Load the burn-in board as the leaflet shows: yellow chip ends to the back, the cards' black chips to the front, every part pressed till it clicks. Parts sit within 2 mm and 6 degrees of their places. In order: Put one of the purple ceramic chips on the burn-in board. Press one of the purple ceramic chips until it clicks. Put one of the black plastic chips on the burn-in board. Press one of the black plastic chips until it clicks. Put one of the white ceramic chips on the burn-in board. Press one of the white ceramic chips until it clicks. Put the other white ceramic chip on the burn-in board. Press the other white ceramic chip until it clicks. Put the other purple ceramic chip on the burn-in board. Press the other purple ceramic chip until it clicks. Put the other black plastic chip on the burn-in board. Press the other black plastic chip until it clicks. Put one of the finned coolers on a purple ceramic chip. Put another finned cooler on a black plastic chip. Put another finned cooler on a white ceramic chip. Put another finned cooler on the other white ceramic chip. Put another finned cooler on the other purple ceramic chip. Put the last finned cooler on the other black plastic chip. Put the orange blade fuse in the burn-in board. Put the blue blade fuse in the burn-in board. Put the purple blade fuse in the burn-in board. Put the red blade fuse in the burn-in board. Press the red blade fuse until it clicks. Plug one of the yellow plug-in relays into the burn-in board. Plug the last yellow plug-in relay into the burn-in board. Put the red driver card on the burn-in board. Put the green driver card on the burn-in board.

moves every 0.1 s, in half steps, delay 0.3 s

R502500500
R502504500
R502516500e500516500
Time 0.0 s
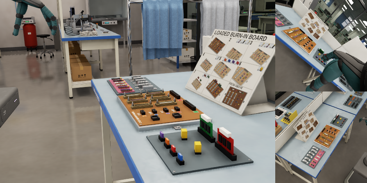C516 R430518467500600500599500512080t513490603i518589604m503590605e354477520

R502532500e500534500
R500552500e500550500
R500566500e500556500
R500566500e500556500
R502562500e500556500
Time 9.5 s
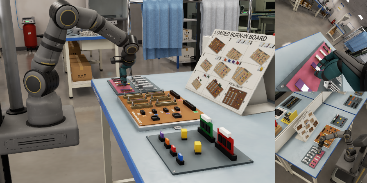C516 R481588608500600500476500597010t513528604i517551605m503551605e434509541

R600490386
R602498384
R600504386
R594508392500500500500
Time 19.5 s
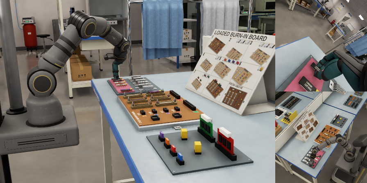C516 R469593653500600500475500597013t512526605i518552606m504552606e446520562

R502496498
R502474496i499489496m500495498
R504450492
R514426472
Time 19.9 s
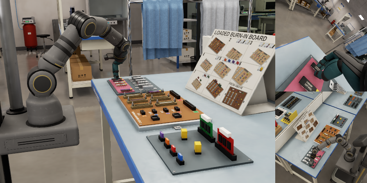C516 R469593653500600500475500597011t513527604i518550605m504551605e446520562

R527420446
R545440413
R554466391
R562488377
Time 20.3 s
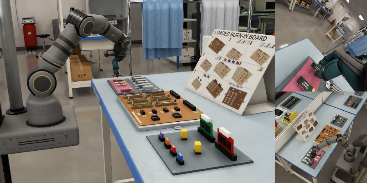C516 R470587652500600500475500597010t512528604i517550605m503551605e444518561

R564496371498500502500
R566498369
R566500369
R566500369
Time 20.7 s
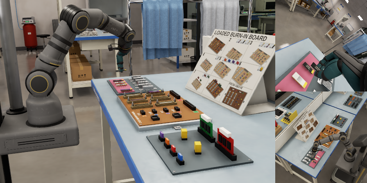C516 R477580637500600501475499597010t512528604i517550605m503551605e441513552

R564500369
R564500369
R564500369
R564500371
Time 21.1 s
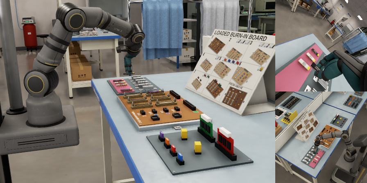C516 R488579617500600500475500597010t512528604i517550605m503551605e439512544

R566500369
R566500371
R566500369
R564500371
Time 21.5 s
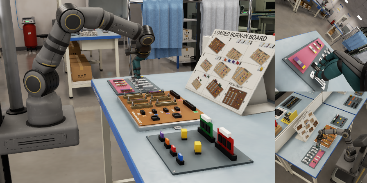C516 R498579596500600500475500597010t512528604i517550605m503551605e440513538

R564502371
R562508375
R556518385t501516494
R543532413
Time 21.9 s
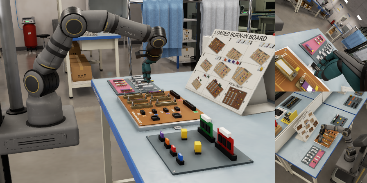C516 R508579576500600500475500597010t512528604i517550605m503551605e444516532

R527540446
R514534474
hold
hold
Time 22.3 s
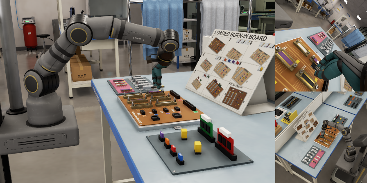C516 R517582558499600500475500597010t512528604i517550605m503551605e450523526

hold
hold
hold
hold
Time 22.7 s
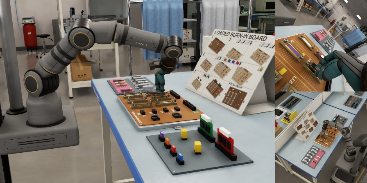C516 R519586554499600500475500597010t512528604i517550605m503551605e452525525

hold
R500500502
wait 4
R498504498504502498500
R496510496506504498500
R496514496
R498516498504504500500
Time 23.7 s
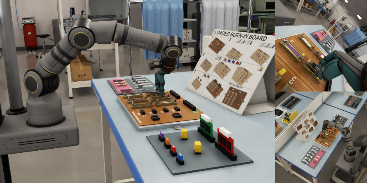C516 R519586555499600500475500597010t512528604i517550605m503551605e452525525

R500512498
hold
hold
Rt501512496i500492497m500496498
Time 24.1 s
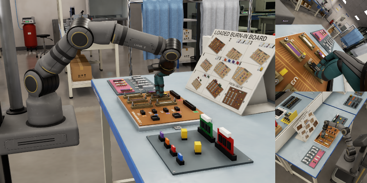C516 R519588554500600502477498597010t512528604i517550605m503551605e451525524

Rt500504499i500497499m500499499
Rt500499500i500501500m500501500
Rt500499500i500501500
Rt500499500i500502500m500502501
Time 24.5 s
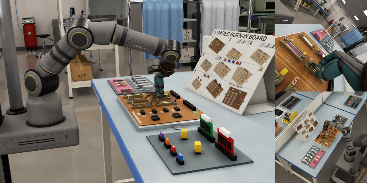C516 R519588554500600503478497597010t512528604i517550605m503551605e451525523

Rt500498500i500502500m500503501
Rt500497500i500504500m500505501
Rt500497500m500506501
hold
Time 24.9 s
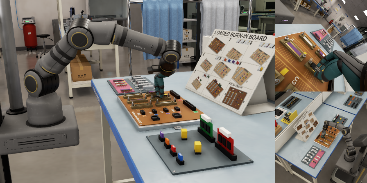C516 R519589554500600503478497597014t511525604i517552606m503552604e451525523

Rt501499500m500501500
R500498500t501500500m500499500
R500488500
R500478498
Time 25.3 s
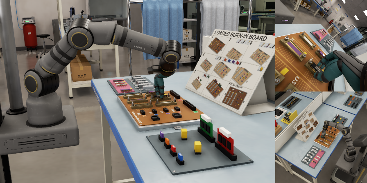C516 R519589554500600503478497597021t511523604i517556606m503557605e452525523

R504478484
R506486470
R506500470
R504512480
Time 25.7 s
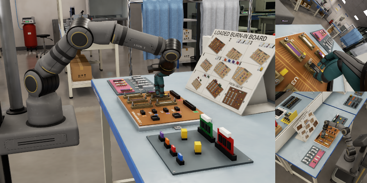C516 R519587554500600503478497597021t512522604i517556606m503556605e451525524

R500520494
R500522498
hold
hold
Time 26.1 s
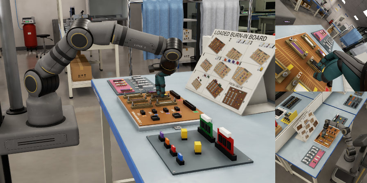C516 R519587550500600503478497597021t512522604i517556606m503556605e452525522

Ri501501500
hold
hold
R500504496i501501501
R500490498
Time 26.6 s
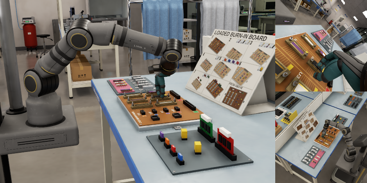C516 R519587550500600504478496597020t512522604i517556605m503556605e452526522

R494472508m500501501
R484458526
R467458559498498500500
R449472587i499500500
R436486609498498500500
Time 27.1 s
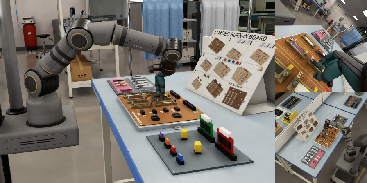C516 R519586550500600503478497597021t512522604i518557605m503556605e451525522

R430496619498498500500
R428498623i500499500
R428500623500496500500
R428500623
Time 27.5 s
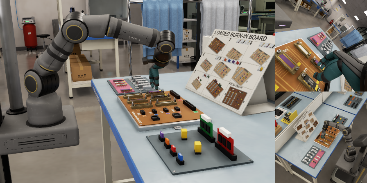C516 R513581561500600502477498597021t512522604i518557605m503557606e446519527

R426500623500496500500
R426500623498498502500
R426498621
R428498623
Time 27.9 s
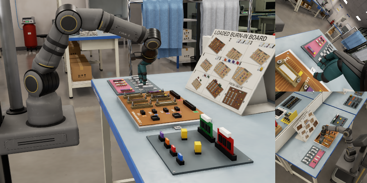C516 R501581581501600501475499597021t512523604i518556605m503557606e439512534

R428500621500498500500
R432508617
R438518607
R453532581500498500500
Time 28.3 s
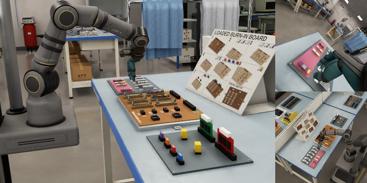C516 R489581600500600500475500597021t512523604i518556605m503557606e434509540

R469540551
R486534524
R494520508
hold
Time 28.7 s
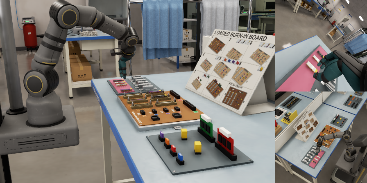C516 R479583618500600500474500596021t512523604i518556605m503557606e434509545

hold
hold
hold
hold
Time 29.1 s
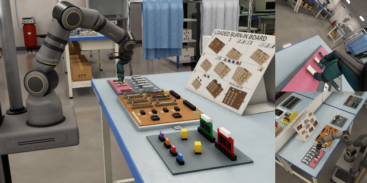C516 R477587621500600500473500596021t512523604i518556605m503557606e436510545

R502500498
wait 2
R502510496
R502522494
R502532494
R502532496
R502522498
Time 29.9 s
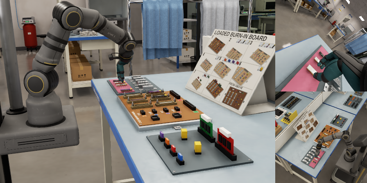C516 R477588621500600500473500596021t512523604i518556605m503557606e436510545

hold
hold
Rt501503500i500497500m500496500
Rt501505500i500495500m500494500
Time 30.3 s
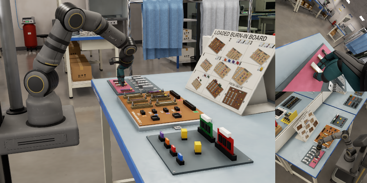C516 R478593620500600500473500596021t512523604i518556605m503557606e439512545

Ri500494500
Rt500504500i500494500m500494500
Rt500501500i500498500m500498500
Rt500507498i500496498m500498499
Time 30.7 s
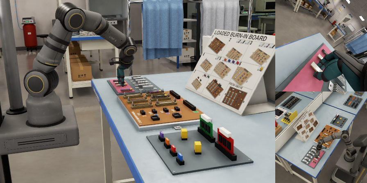C516 R478593620500600500473500596014t513525604i518553606m503553606e439512545

Rt501513496i499492497m500497498
Rt502517494i499490496m500495497
R500496498
R502474496t502516494i500489496m501494497
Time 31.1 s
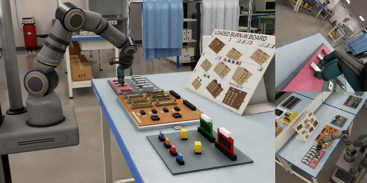C516 R478593620500600500473500596012t513526605i518551605m503551606e439512545

R506448490m501494498
R519422466t501516495
R535416435
R552434403
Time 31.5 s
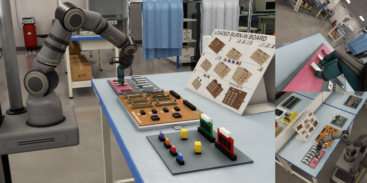C516 R478591620500600500473500596010t513528604i518550605m503551605e438511545

R564460383
R572482371e509504462
R574494367e519510458
R574498365500502500500
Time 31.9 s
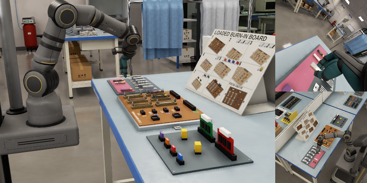C516 R483579610500600500473500596010t513528604i518550605m504551606e433509543

R574500365
R574502365
R574500365498502500500
R574500365
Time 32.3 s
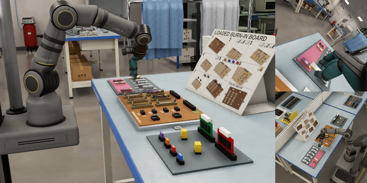C516 R495578589500600501474500596010t513528604i518550605m504551606e434510537

R572500365
R572502365
R572504367
R570514371500502500500
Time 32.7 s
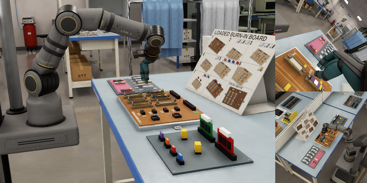C516 R506578568500600500474500597010t513528604i518550605m504551606e440514530

R566528381
R551542409
R533548439
R516538470
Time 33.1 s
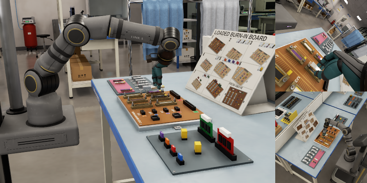C516 R518579547500600500475500597010t513528604i518550605m504551606e449522524

R506522488498500500500
hold
hold
Rt503516494
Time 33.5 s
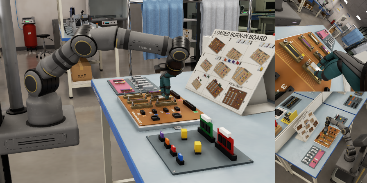C516 R523586537500600500475500597010t513528604i518550605m504551606e455531520

hold
hold
hold
R500498502
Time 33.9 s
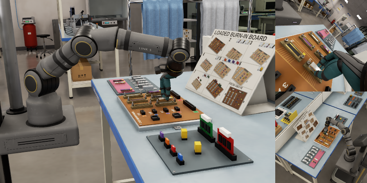C516 R523586537500600500475500597010t513528604i518550605m504551606e456531520

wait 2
R500504502502496498500
R502510502502494498500
R502514500502494498500
R502516500
